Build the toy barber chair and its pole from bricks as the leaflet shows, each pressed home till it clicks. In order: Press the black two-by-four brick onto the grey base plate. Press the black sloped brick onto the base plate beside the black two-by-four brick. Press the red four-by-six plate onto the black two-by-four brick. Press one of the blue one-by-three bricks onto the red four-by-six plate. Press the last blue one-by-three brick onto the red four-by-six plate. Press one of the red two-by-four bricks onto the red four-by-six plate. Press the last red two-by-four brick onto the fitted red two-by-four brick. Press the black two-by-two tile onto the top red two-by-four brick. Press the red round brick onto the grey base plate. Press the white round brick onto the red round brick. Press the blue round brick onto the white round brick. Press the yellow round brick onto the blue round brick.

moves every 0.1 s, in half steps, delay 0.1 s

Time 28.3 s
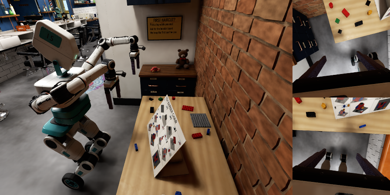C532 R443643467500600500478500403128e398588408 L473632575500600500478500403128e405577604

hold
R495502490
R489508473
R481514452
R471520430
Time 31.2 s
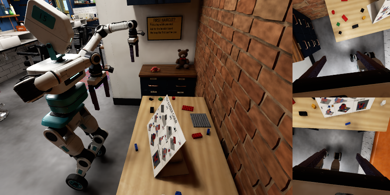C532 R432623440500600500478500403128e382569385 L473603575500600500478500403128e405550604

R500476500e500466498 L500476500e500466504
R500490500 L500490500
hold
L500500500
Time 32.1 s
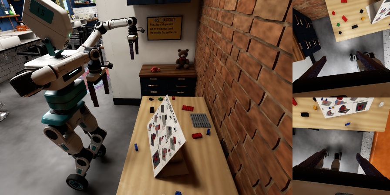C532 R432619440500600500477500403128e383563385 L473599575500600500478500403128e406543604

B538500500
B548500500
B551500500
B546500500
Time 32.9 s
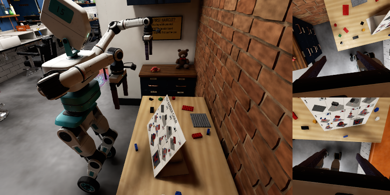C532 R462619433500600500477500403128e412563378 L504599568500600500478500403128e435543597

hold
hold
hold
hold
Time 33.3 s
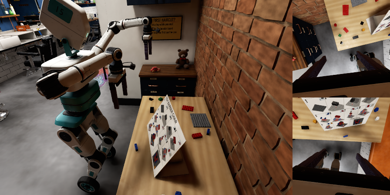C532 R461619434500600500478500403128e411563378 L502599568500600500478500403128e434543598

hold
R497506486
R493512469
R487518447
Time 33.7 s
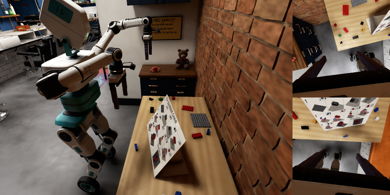C532 R460619433500600500478500403128e410563377 L502599569500600500478500403128e434543598

R484520433
R483524427
R483524427
R486520439
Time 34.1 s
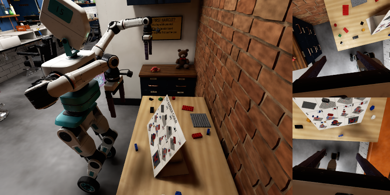C532 R457624419500600500478500403128e402569369 L502599568500600500478500403128e434543598

R490514457e470508485
R494508478
hold
hold
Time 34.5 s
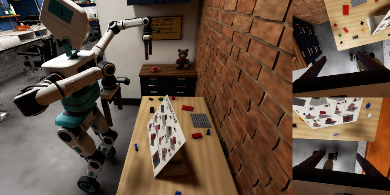C532 R455627409500600500478500403128e395572365 L502599568500600500478500403128e434544598

hold
L500500502
L499498506
L495496513500498500500
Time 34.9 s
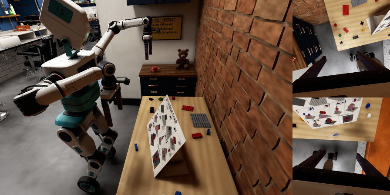C532 R455627409500600500478500403128e395571365 L502599569500600500478500403128e434544598

L492494519500496498500
L488494525502496498500e481496514
L487494531502496498500e477494514
L485492536500494498500e473498517
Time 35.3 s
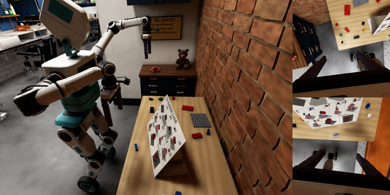C532 R455627409500600500478500403128e395571365 L501598573501600500480501402128e431544600

L482492542498492498500e470502521
L478494546498492498500e468504525
L475498549498494498500e465506530
L473504551496494498500e463512532
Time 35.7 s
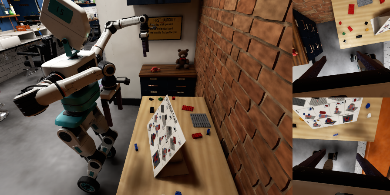C532 R455627409500600500478500403128e395571365 L497596581503600499485500401128e425544605

L471508551494492499500e461516532
L471516551492492499500e461522534
L470524547490496499500e463530536
L470532543488498501500e465536536
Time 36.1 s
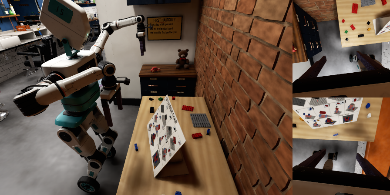C532 R455627409500600500478500403128e395571365 L491598592505600495490495401128e416548612

L471538535486498501500e467542535
L472544525484500502500e469550535
L475550512484504500500e475556533
L480556500482508500500e481556528
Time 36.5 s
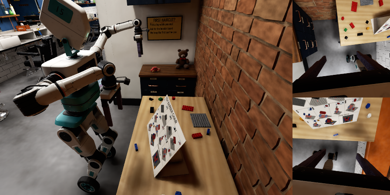C532 R455627409500600500478500403128e395571365 L484606600505598483491484402128e408558621

L485558487482510502500e490558523
L487558473482514502500e498562520
L492556459480518500500e506562516
L497554446482522500500e513562511
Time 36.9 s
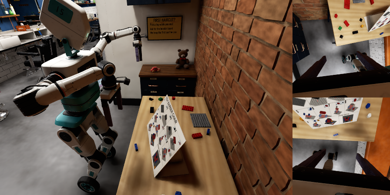C532 R455627409500600500478500403128e395571365 L481619598503595469483470406128e405571626

L500550436484524500500e525562506
L503542425484528498500e532562503
L504536415483532496500e538556496
L505528409487534493500e543546490
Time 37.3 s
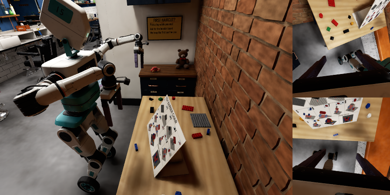C532 R455627409500600500478500403128e395571365 L480630584497590456466458416128e410585628

Re500498502 L503522407491536493500e549538485
L503514407493538491500e553528483
Re498498500 L503506403495540488500e560518476
L499504408497540488500e560508474
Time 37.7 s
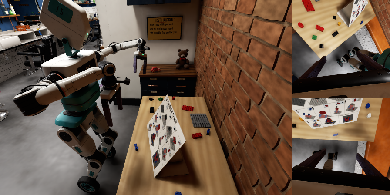C532 R455627409500600500478500403128e395571365 L481635564490587451443455432128e421593625

L498498416501538488500e558496472
L496496422503538486500e555486471
L495494430505538485500e553482469
Re500500500 L492494438509536485500e549476467
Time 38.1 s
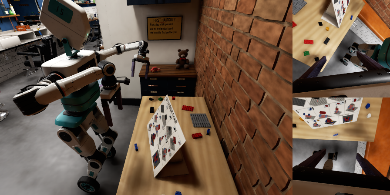C532 R455627409500600500478500403128e395571365 L481635545484588456421462452128e434593618

L493494446511534485500e543468466
L494492456511532485500e535460468
L495492464513532485500e531458469
L495492472515528485500e527460469
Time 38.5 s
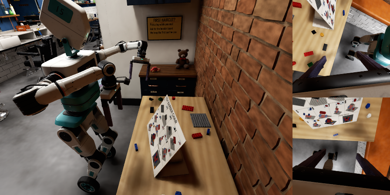C532 R455627409500600500477500403128e395571365 L480633533484593468407474473128e444586611

L496494478515524487500e521458472
L497494486515522487500e516458474
L499492492515520489500e512456475
L501492494513518489500e508458477
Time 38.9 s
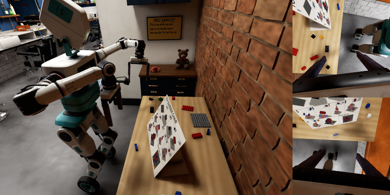C532 R455627409500600500478500403128e395571365 L479632528489598482401487490128e449577604

L502494498513516489500e504462480
L502494502513514491500e502466482
L502494502511510493500
L502494502509508493500e501476488
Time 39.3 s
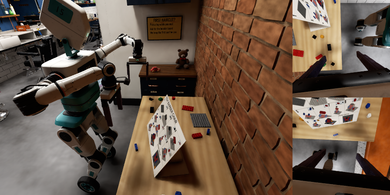C532 R455627409500600500477500403128e395571365 L479631527495600493400495502128e450568599

L502496504507506493500
L502496504506504495500e497482494
L502498502504504498500
hold
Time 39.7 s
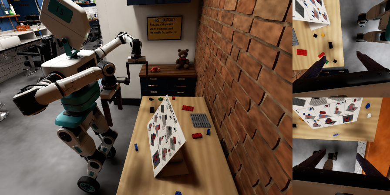C532 R455627409500600500478500403128e395571365 L480630528500600499400500506128e450564597

hold
L506516499500500500460
L514536497500500500460
L524556496500500500460e515516489
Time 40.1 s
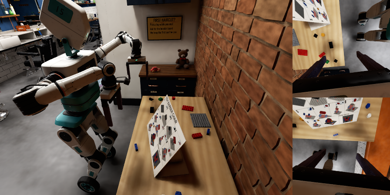C532 R455627409500600500478500403128e395571365 L481632528500600500400500508128e451565596

L531572493e519522486
L535582491e522528482
L535588491500500500460e524532480
L535590491498500500470e524534480
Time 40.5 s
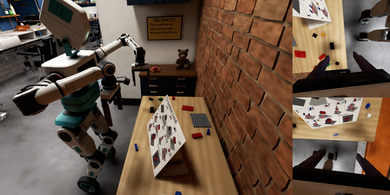C532 R455627409500600500477500403128e395571365 L487646526500600500400500508088e455569593

L533590489
L533590489
L535590489
L535588491
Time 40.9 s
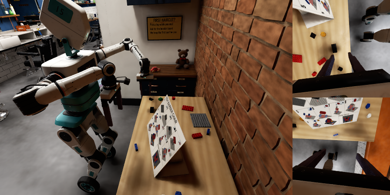C532 R455627409500600500478500403128e395571365 L494666524499600500400499508058e461577588

L535588491e521538464
L531586491
L525578492
L516562496500498498500
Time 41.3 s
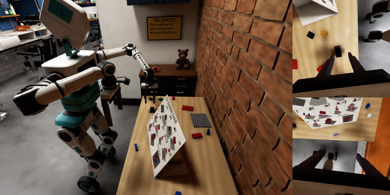C532 R455627409500600500477500403128e395571365 L502687522499600500400499508058e466589578

L508542499
L502524500500500498500
L500512500
L500506500
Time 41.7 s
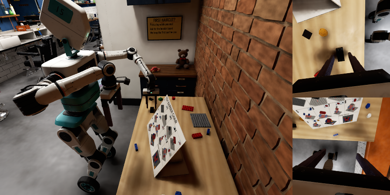C532 R455627409500600500478500403128e395571365 L504695522499600500400500507058e467593577

hold
hold
hold
hold
L504512500
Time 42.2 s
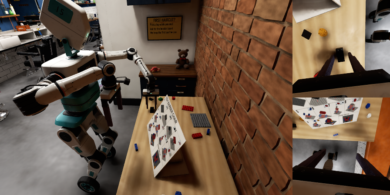C532 R455627409500600500478500403128e395571365 L504696522500600500400500507058e467593576

L506524499500498500500
L504528500
L502522500
L502512500
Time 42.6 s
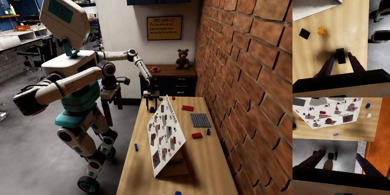C532 R455627409500600500478500403128e395571365 L505701521500600500400500506058e467596575

hold
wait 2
L500500500500500500460
L500500500500500500460
L500500500500500500460
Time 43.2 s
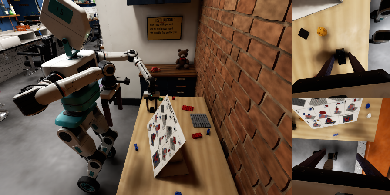C532 R455627409500600500478500403128e395571365 L505702521500600500400500506058e467597575

L498500500500500500460
L498500500500500500469
hold
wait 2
L502480504e499482506
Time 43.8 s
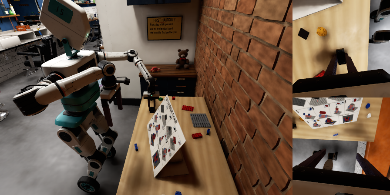C532 R455627409500600500478500403128e395571365 L505702521500600500400500506030e467597575

L503458514e496472518
L506444540e490466539
L508442564e479464554
L512440581
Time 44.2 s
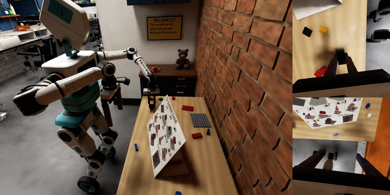C532 R455627409500600500478500403128e395571365 L506693527500600500400500506030e464590583

L511442589
L513444591
L512448587
L509460571
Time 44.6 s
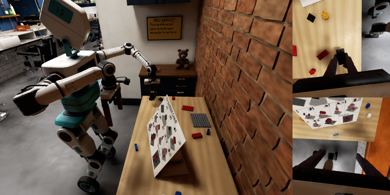C532 R455627409500600500478500403128e395571365 L508681544500600499400500506030e458586594

L507472552e482488524
L505484528e491490511
Le498498502
hold
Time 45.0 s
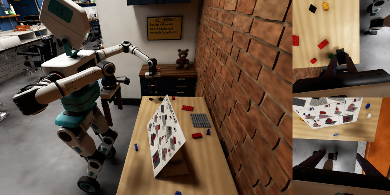C532 R455627409500600500478500403128e395571365 L509674556500600499400500506030e453583600

hold
hold
B507500500
B520500500
